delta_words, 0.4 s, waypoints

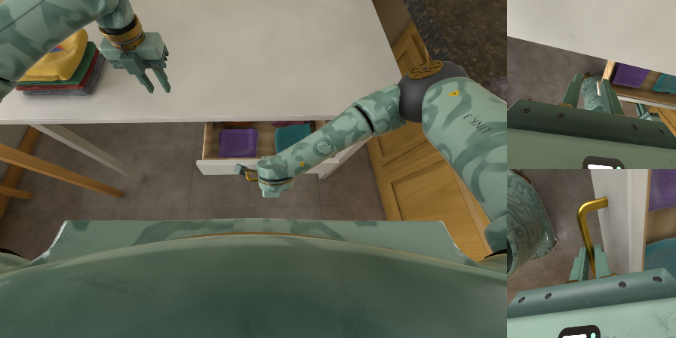R 46 591 193, -1 97 25, -2 -25 97, 12. L -243 372 369, 0 100 0, 100 0 2, 32. Base. Head 0 69. Camera 1293, 0 93 36, 100 0 0

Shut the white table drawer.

R left 1 down 2 away 128 tipaway 18 cw 1 close 12 L away 1 tipaway 0
